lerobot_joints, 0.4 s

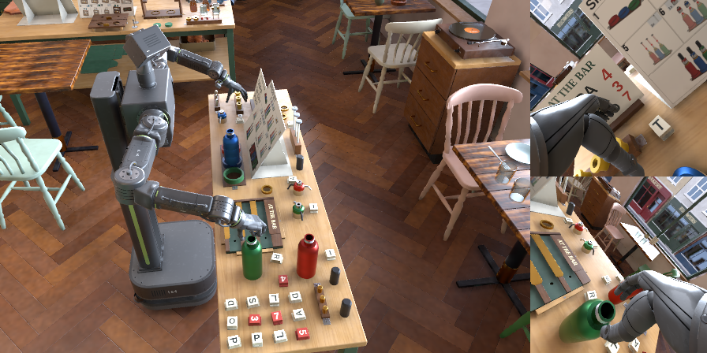R joints 72 104 -79 88 119 -54 -43, 387 -582 213, 0 0 -100, 95 30 0, 50, tips 12 8 104, 20 71 106, 5 70 105, -9 34 56, -18 33 50. L joints 102 101 -123 116 61 -38 28, 409 446 105, 0 0 -100, -100 1 0, 81, tips 13 10 103, 18 -89 104, 3 -90 105, -11 -90 102, -24 -88 86. Torso joints 720. Base. Camera 323 -1529 1312, 9 74 -66, 99 -12 -1
{"right_j1.pos": 71.7, "right_j2.pos": 104.0, "right_j3.pos": -78.8, "right_j4.pos": 87.7, "right_j5.pos": 119.1, "right_j6.pos": -54.2, "right_j7.pos": -43.1, "right_grip.pos": 62, "right_thumb_x.pos": 12.5, "right_thumb_y.pos": 7.7, "right_thumb_z.pos": 104.4, "right_index_x.pos": 20.2, "right_index_y.pos": 70.7, "right_index_z.pos": 105.6, "right_middle_x.pos": 5.2, "right_middle_y.pos": 70.2, "right_middle_z.pos": 104.8, "right_ring_x.pos": -8.6, "right_ring_y.pos": 33.6, "right_ring_z.pos": 55.7, "right_little_x.pos": -18.2, "right_little_y.pos": 32.8, "right_little_z.pos": 49.9, "left_j1.pos": 101.5, "left_j2.pos": 100.6, "left_j3.pos": -122.6, "left_j4.pos": 116.0, "left_j5.pos": 61.2, "left_j6.pos": -37.6, "left_j7.pos": 27.8, "left_grip.pos": 100, "left_thumb_x.pos": 12.7, "left_thumb_y.pos": 10.4, "left_thumb_z.pos": 103.3, "left_index_x.pos": 17.7, "left_index_y.pos": -89.1, "left_index_z.pos": 104.2, "left_middle_x.pos": 3.3, "left_middle_y.pos": -89.6, "left_middle_z.pos": 105.2, "left_ring_x.pos": -10.5, "left_ring_y.pos": -90.1, "left_ring_z.pos": 102.1, "left_little_x.pos": -23.7, "left_little_y.pos": -88.0, "left_little_z.pos": 85.7, "t1.pos": 720.1, "forward.pos": 0.0, "left.pos": 0.0, "turn_left.pos": 0.0}

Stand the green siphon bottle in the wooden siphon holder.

{"right_j1.pos": 70.2, "right_j2.pos": 102.8, "right_j3.pos": -83.8, "right_j4.pos": 87.3, "right_j5.pos": 121.5, "right_j6.pos": -48.2, "right_j7.pos": -46.3, "right_grip.pos": 62, "right_thumb_x.pos": 12.6, "right_thumb_y.pos": 7.5, "right_thumb_z.pos": 104.4, "right_index_x.pos": 20.1, "right_index_y.pos": 70.9, "right_index_z.pos": 105.6, "right_middle_x.pos": 5.2, "right_middle_y.pos": 70.2, "right_middle_z.pos": 104.8, "right_ring_x.pos": -8.7, "right_ring_y.pos": 33.4, "right_ring_z.pos": 55.1, "right_little_x.pos": -17.5, "right_little_y.pos": 32.9, "right_little_z.pos": 49.4, "left_j1.pos": 101.5, "left_j2.pos": 100.6, "left_j3.pos": -122.6, "left_j4.pos": 116.0, "left_j5.pos": 61.2, "left_j6.pos": -37.6, "left_j7.pos": 27.8, "left_grip.pos": 100, "left_thumb_x.pos": 12.7, "left_thumb_y.pos": 10.3, "left_thumb_z.pos": 103.3, "left_index_x.pos": 17.7, "left_index_y.pos": -89.0, "left_index_z.pos": 104.3, "left_middle_x.pos": 3.3, "left_middle_y.pos": -89.5, "left_middle_z.pos": 105.2, "left_ring_x.pos": -10.5, "left_ring_y.pos": -90.1, "left_ring_z.pos": 102.1, "left_little_x.pos": -23.7, "left_little_y.pos": -87.9, "left_little_z.pos": 85.7, "t1.pos": 720.1, "forward.pos": 0.1, "left.pos": 0.0, "turn_left.pos": 0.0}
